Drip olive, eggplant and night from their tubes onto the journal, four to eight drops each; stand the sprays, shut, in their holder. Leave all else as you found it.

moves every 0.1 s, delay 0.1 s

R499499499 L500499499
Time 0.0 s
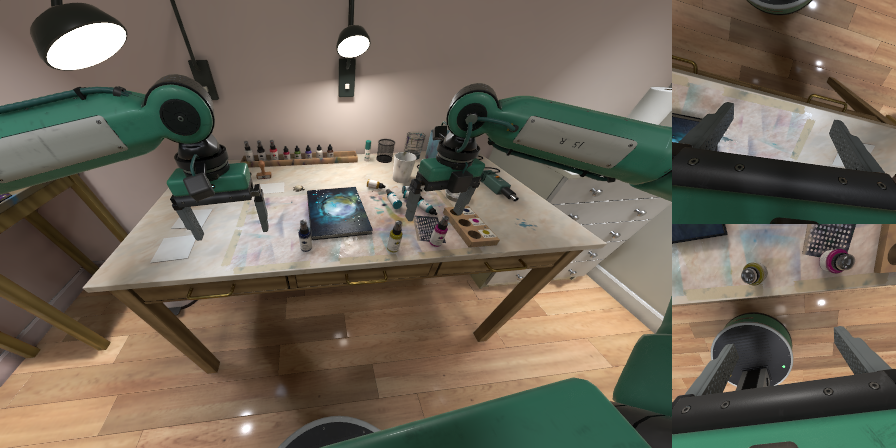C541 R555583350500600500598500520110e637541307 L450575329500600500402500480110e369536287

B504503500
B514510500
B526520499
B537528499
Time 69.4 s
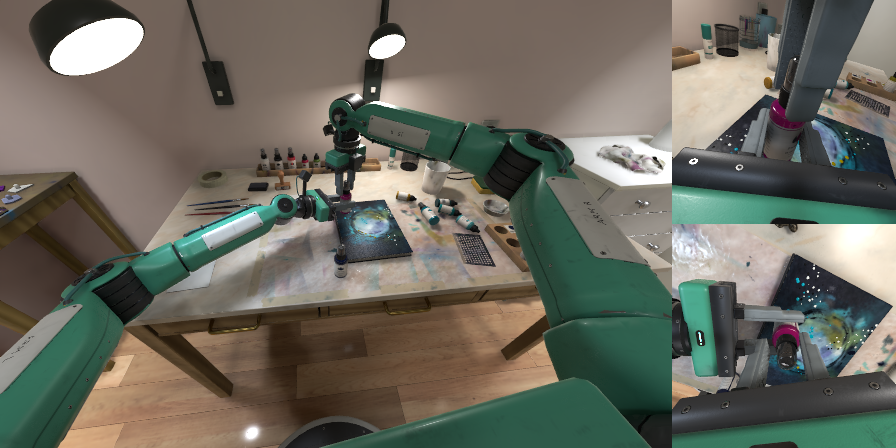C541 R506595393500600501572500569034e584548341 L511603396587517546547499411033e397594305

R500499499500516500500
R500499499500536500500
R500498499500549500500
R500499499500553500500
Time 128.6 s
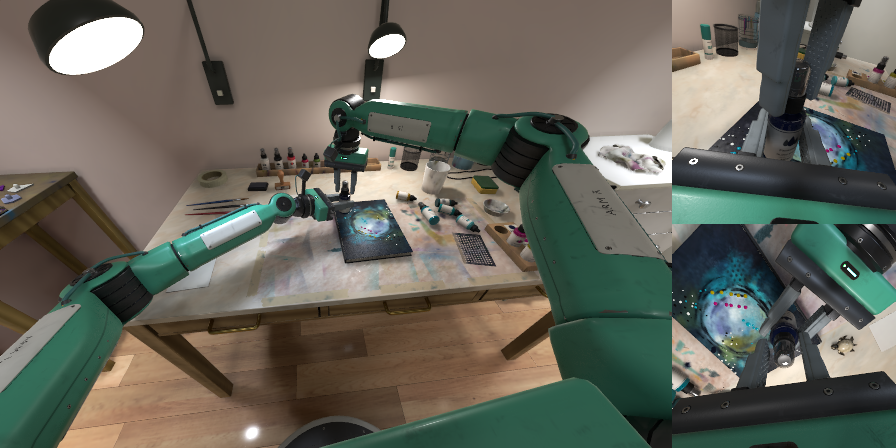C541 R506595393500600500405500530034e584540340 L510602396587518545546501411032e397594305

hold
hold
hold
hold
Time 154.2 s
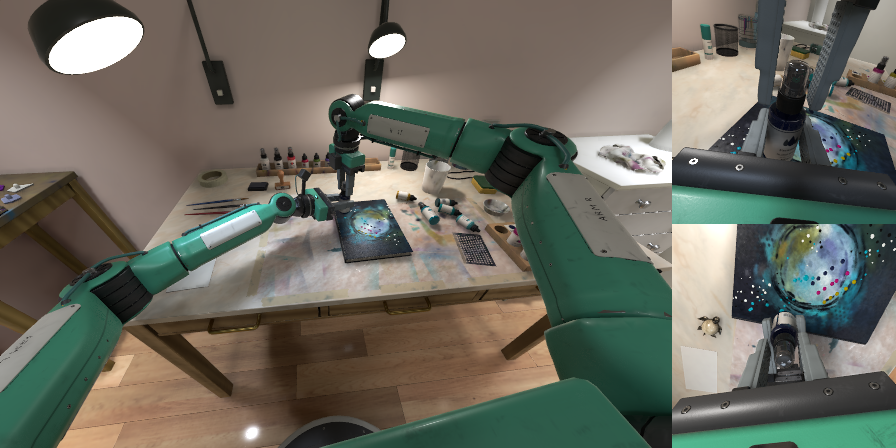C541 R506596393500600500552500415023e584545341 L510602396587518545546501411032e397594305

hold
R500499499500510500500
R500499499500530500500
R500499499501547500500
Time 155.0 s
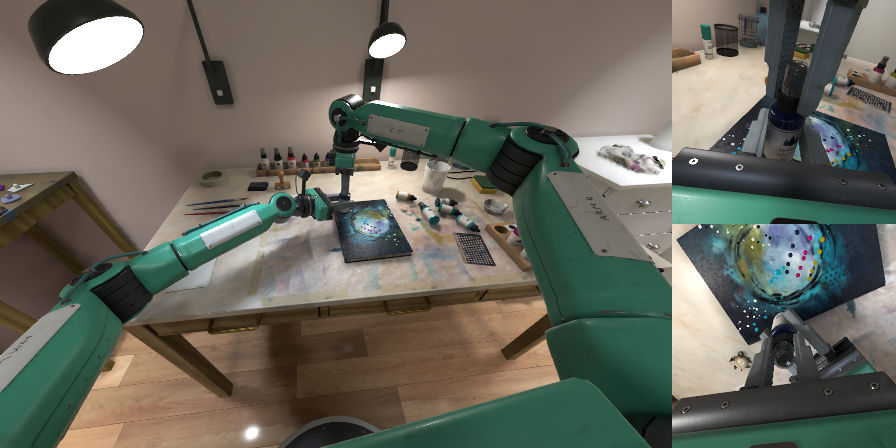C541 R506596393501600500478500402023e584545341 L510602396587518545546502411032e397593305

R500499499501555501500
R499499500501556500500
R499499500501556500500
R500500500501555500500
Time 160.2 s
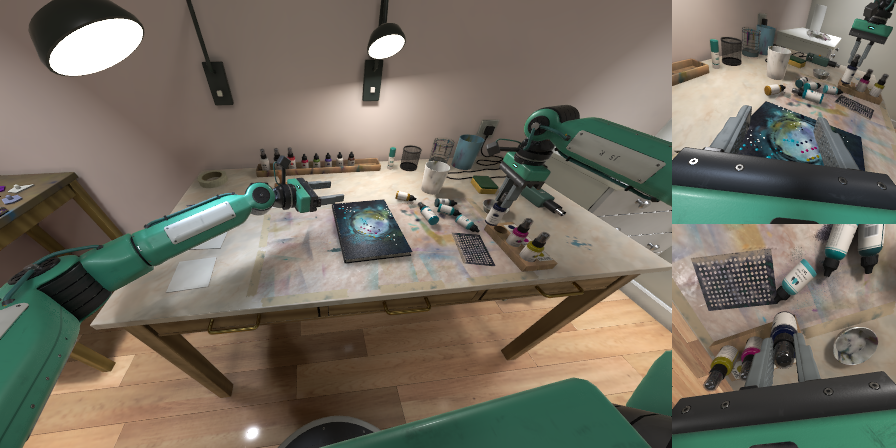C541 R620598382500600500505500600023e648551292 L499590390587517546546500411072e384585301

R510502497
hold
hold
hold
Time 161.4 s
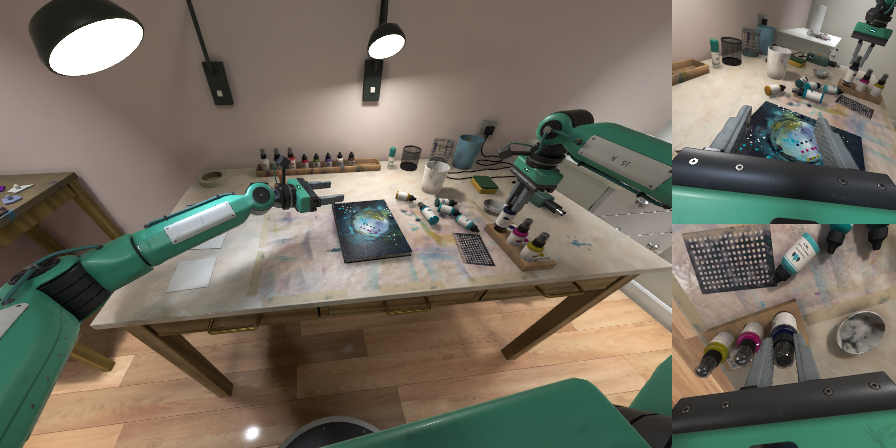C541 R626599380500600500505500600023e650552290 L499590390587517546546500411072e384585301

hold
hold
R500500499
R502502499
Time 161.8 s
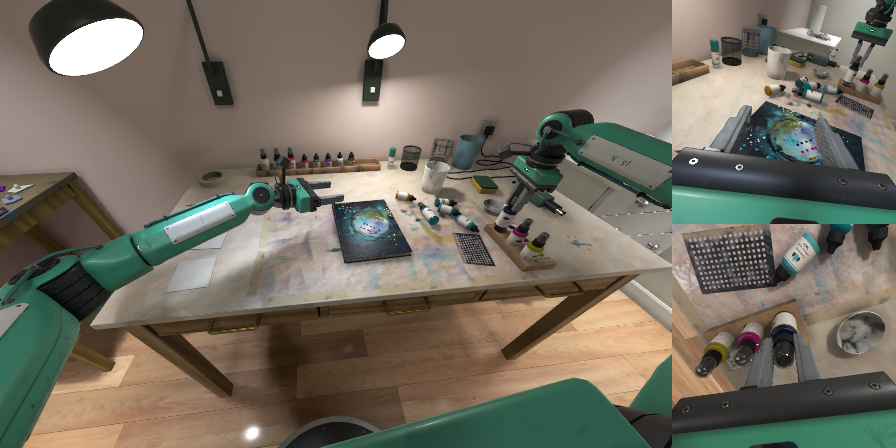C541 R626599380500600500505500600023e650552290 L499590390587517546546500411072e384585301

R503503498
R502504498
R501504499
R500504499
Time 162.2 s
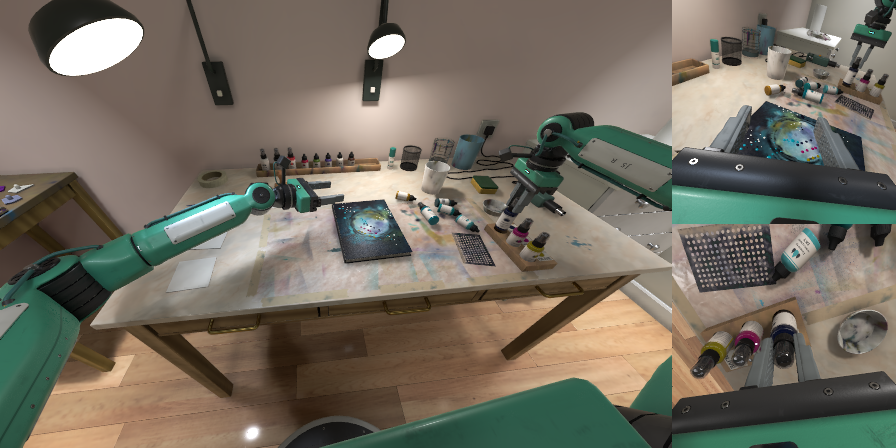C541 R627601380500600500505500600023e650553289 L499590390587517546546500411072e384585301

R499504499
R499504499
R499504499
R499504499
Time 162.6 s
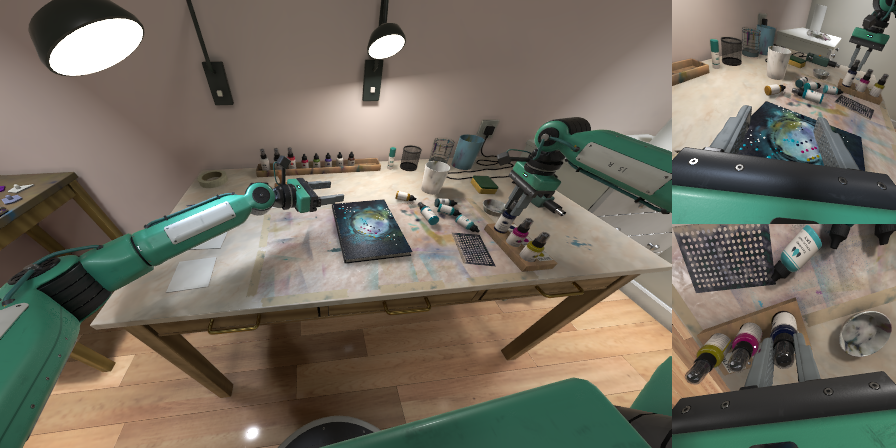C541 R627603380500600500505500600023e650553289 L499590390587517546546500411072e384585301

R499505499
R499505499
R499505499
R499504499
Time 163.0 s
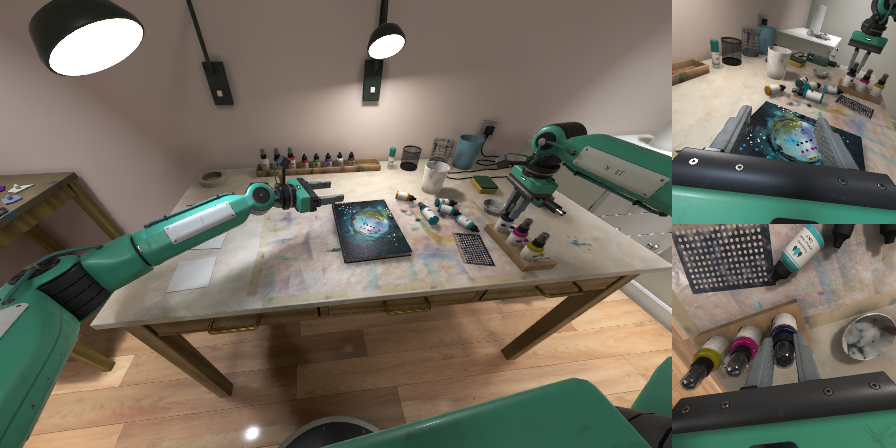C541 R627606380500600500505500600023e650554289 L499590390587517546546500411072e384585301

R499504499
R499504499
hold
R500499499
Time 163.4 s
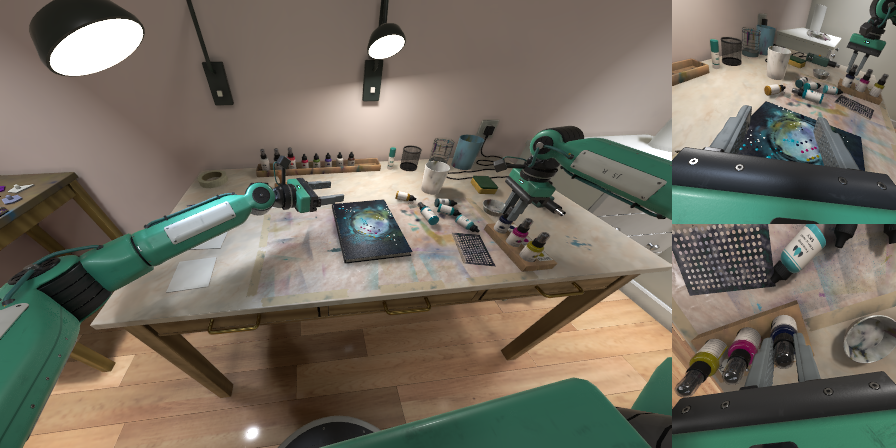C541 R627608380500600500505500600023e650554289 L500590390587517546546500411072e384585301

hold
hold
hold
hold
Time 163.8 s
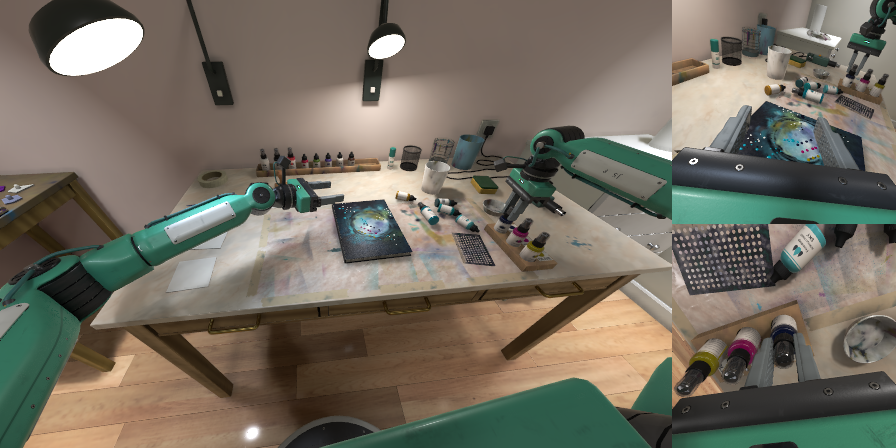C541 R627608380500600500505500600023e650554289 L500590390587517546546500411072e384585301

hold
hold
hold
hold
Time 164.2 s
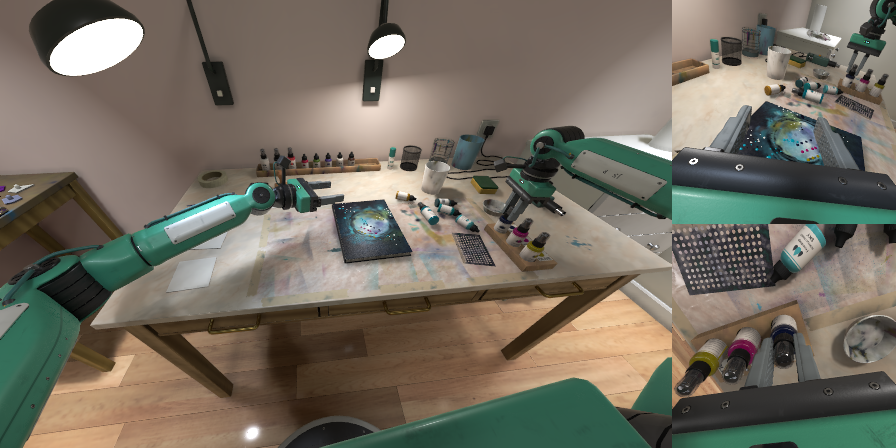C541 R627608380500600500505500600023e650555289 L500590390587517546546500411072e384585301

R499499499500500500518
hold
hold
hold
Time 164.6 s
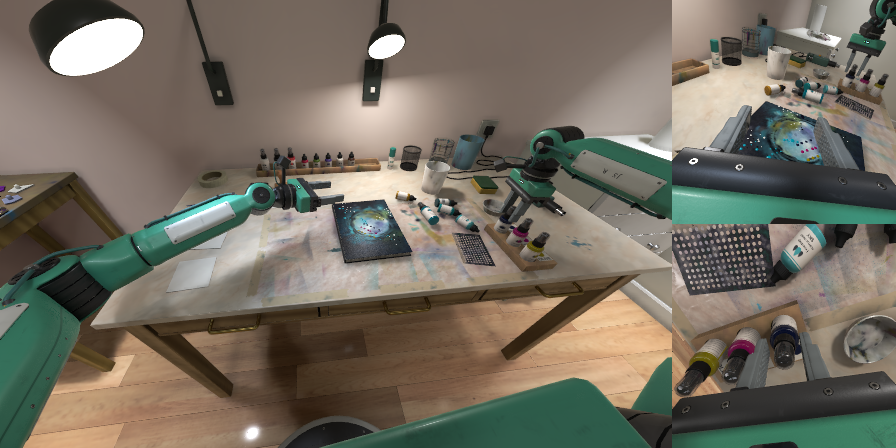C541 R627608380500600500505500600041e650554289 L500590390587517546546500411072e384585301

R499496499
R499489499501500500500
R499479499
R500469499
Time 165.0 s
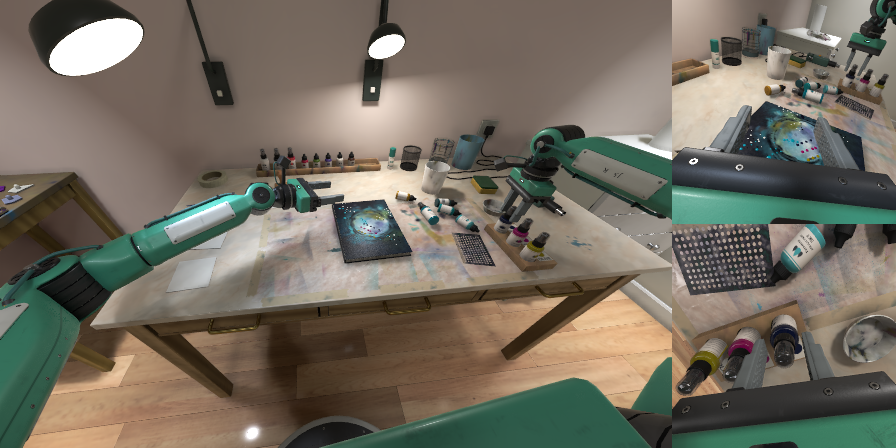C541 R627605380500600500505500600041e650554289 L499590390587517546546500411072e384585301

R500462499
R499460499
R499462498
R499470498
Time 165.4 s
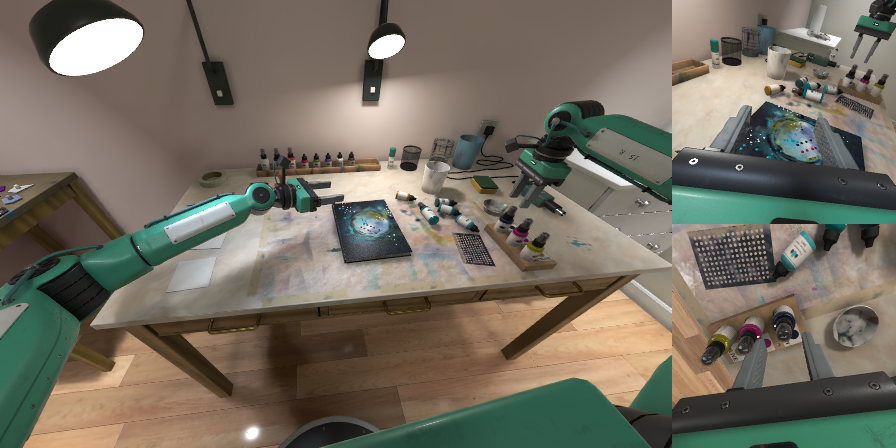C541 R627592380500600501505499600041e649552290 L499590390587517546546500411072e384585301

R500478499
R499488499
hold
hold
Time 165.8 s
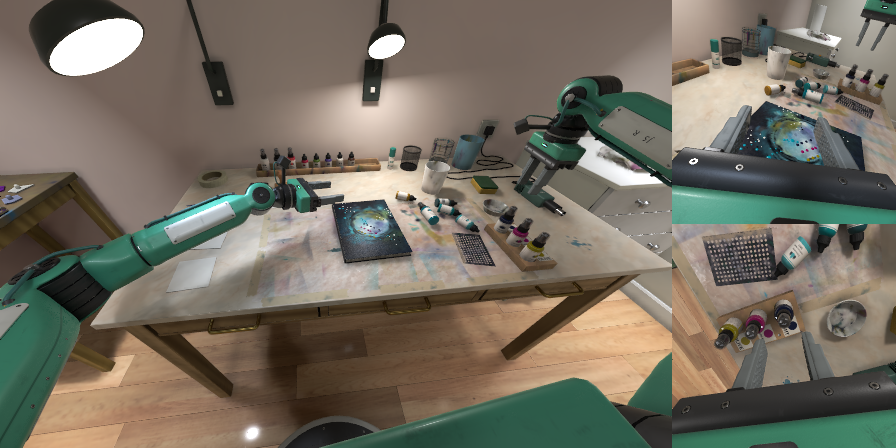C541 R627583380500600500505500600041e649550291 L500590390587517546546500411072e384585301

hold
hold
hold
hold
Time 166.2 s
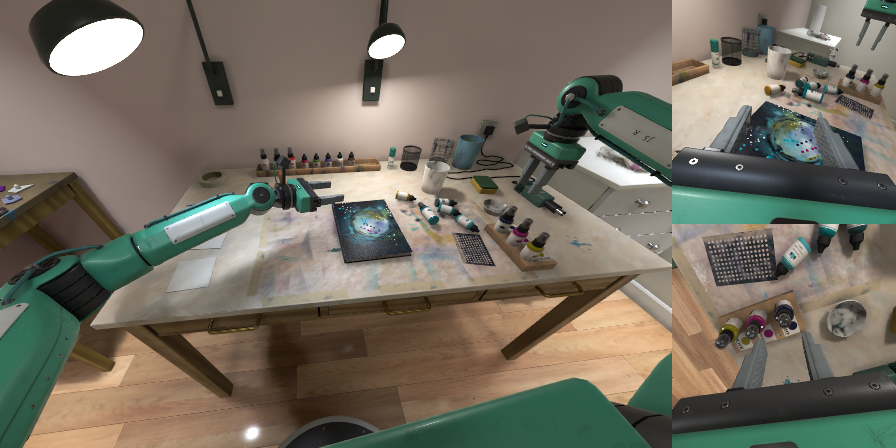C541 R627583380500600500505500600041e649550291 L500590390587517546546500411072e384585301

hold
hold
hold
hold
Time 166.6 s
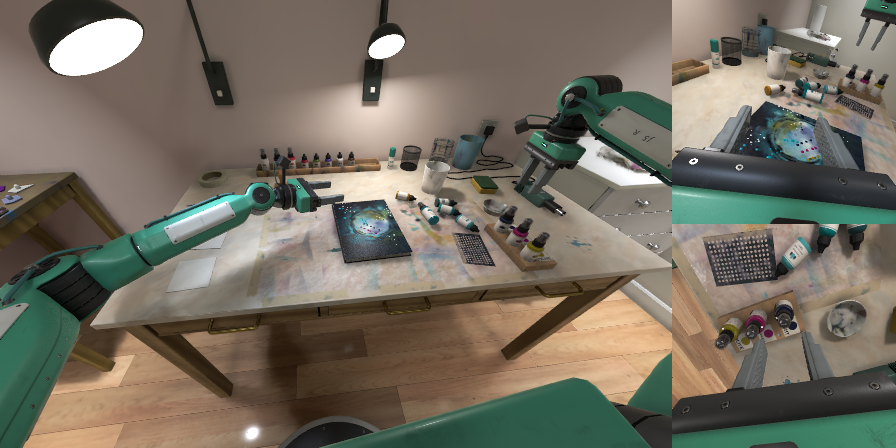C541 R627583380500600500505500600041e649550291 L500590390587517546546500411072e384585301

hold
hold
hold
hold
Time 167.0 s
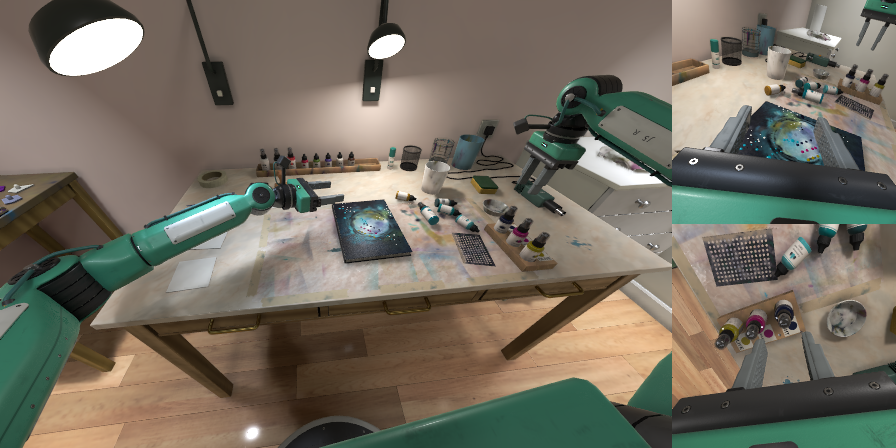C541 R627583380500600500505500600041e649550291 L500590390587517546546500411072e384585301

hold
hold
hold
hold
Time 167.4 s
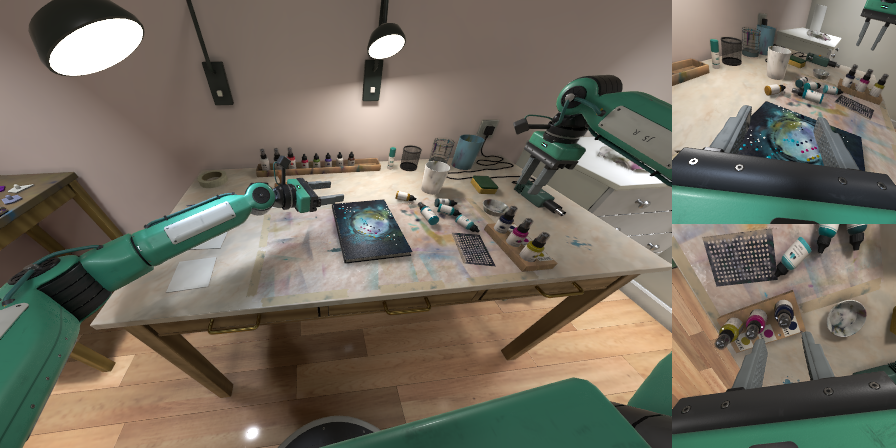C541 R627583380500600500505500600041e649550291 L499590390587517546546500411072e384585301

hold
hold
hold
hold
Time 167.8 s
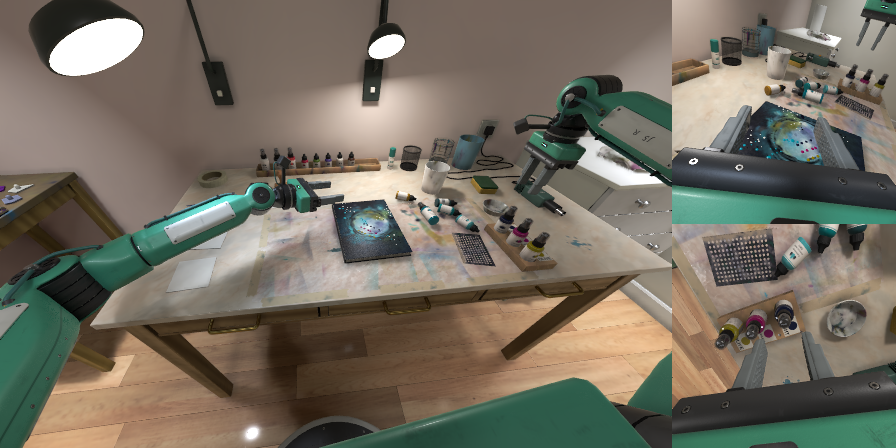C541 R627583380500600500505500600041e649550291 L499590390587517546546500411072e384585301

hold
hold
hold
hold
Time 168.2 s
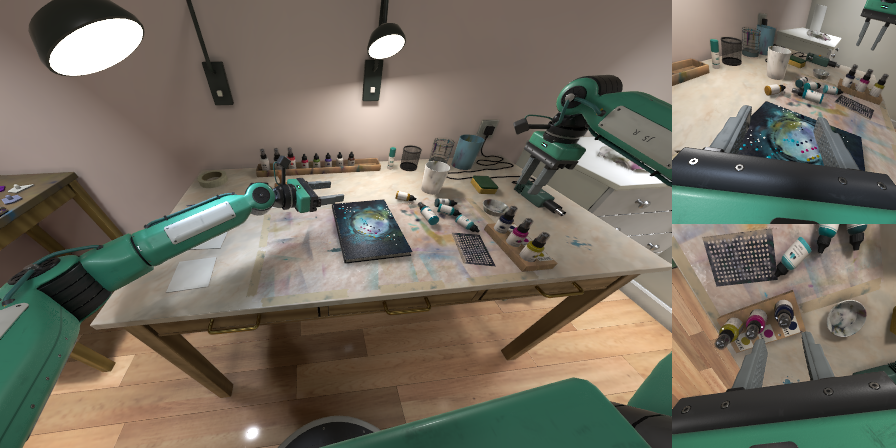C541 R627583380500600500505500600041e649550291 L500590390587517546546500411072e384585301

hold
hold
hold
hold
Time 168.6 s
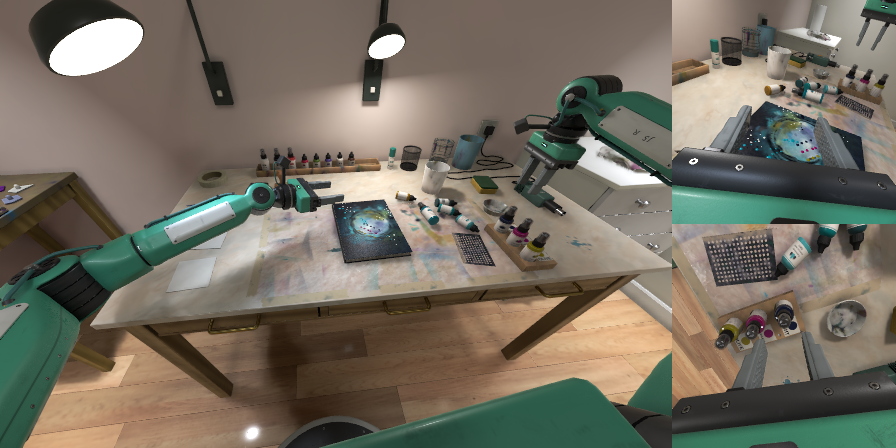C541 R627583380500600500505500600041e649550291 L500590390587517546546500411072e384585301

hold
hold
hold
hold
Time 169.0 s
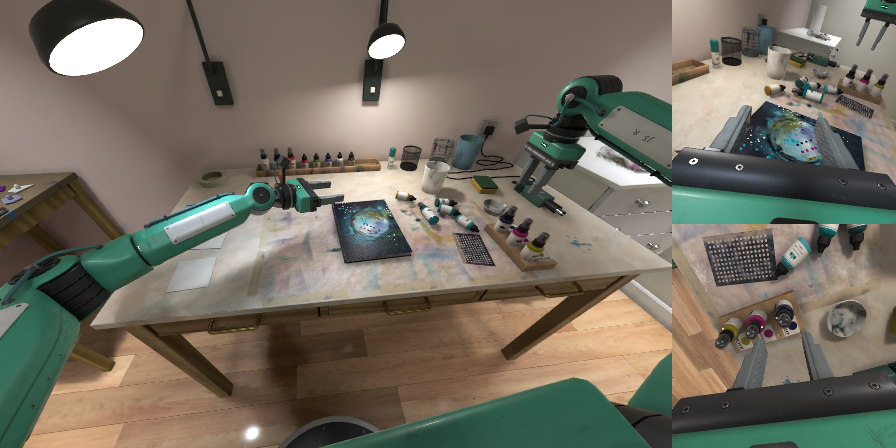C541 R627583380500600500505500600041e649550291 L500590390587517546546500411072e384585301

hold
hold
hold
hold
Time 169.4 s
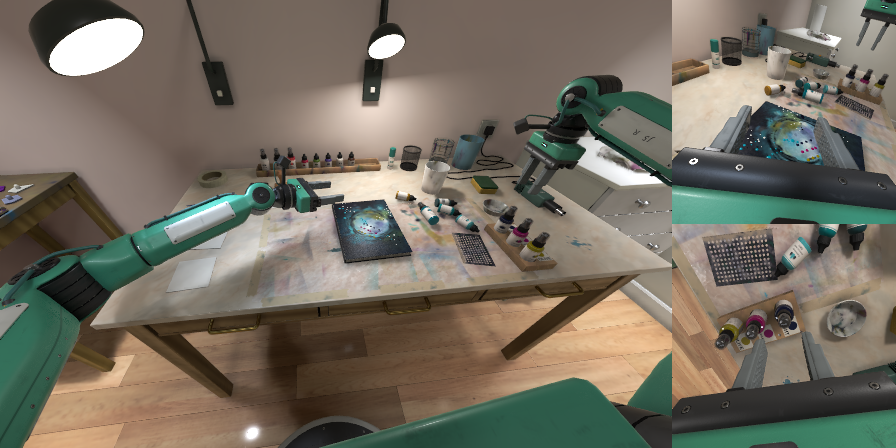C541 R627583380500600500505500600041e649550291 L500590390587517546546500411072e384585301

hold
hold
hold
hold
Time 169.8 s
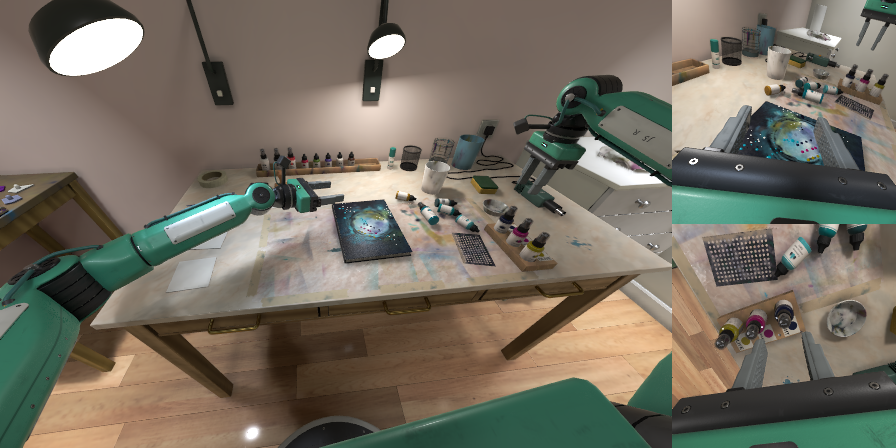C541 R627583380500600500505500600041e649550291 L500590390587517546546500411072e384585301

hold
hold
hold
hold
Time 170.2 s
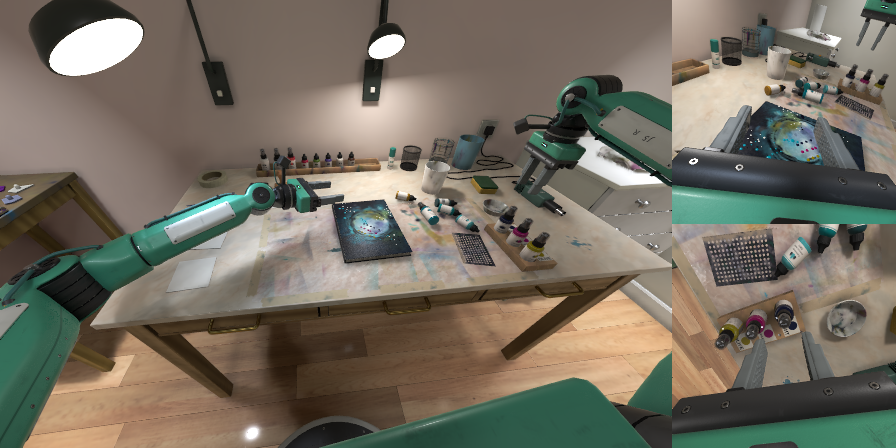C541 R627583380500600500505500600041e649550291 L500590390587517546546500411072e384585301

hold
hold
hold
hold
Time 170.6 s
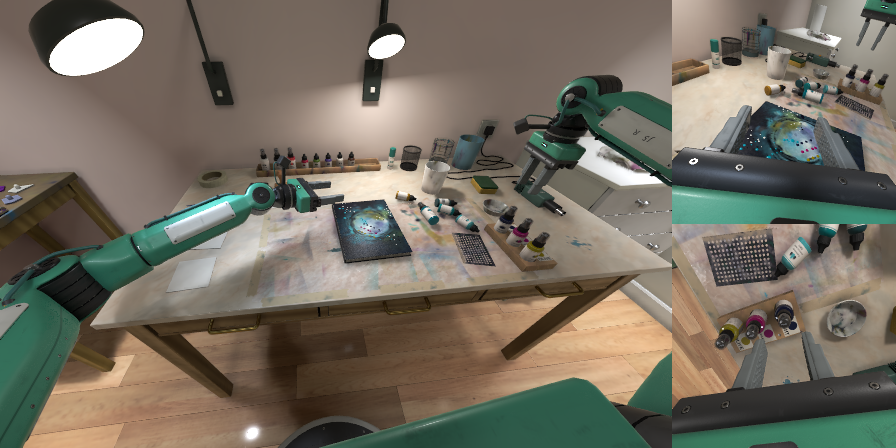C541 R627583380500600500505500600041e649550291 L500590390587517546546500411072e384585301

done
